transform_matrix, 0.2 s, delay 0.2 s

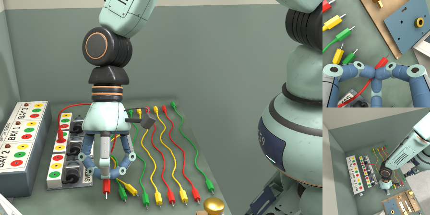R 469 169 65, 7 42 -90, 89 39 25, 1, tips 0 -10 132, 5 3 130, -8 5 132. Base. Camera 455 749 483, -14 -90 -42, -99 15 0
matrix: -0.454 0.888 0.074 0.469 0.821 0.385 0.421 0.169 0.345 0.252 -0.904 0.065; gripper: 0.001; thumb: 0.000 -0.010 0.132; index: 0.005 0.003 0.130; middle: -0.008 0.005 0.132
base: 0.000 0.000 0.000

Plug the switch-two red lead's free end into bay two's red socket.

matrix: -0.593 0.800 0.092 0.500 0.797 0.566 0.211 0.154 0.116 0.198 -0.973 0.119; gripper: 0.000; thumb: 0.000 -0.006 0.129; index: 0.002 0.001 0.128; middle: -0.001 0.000 0.127
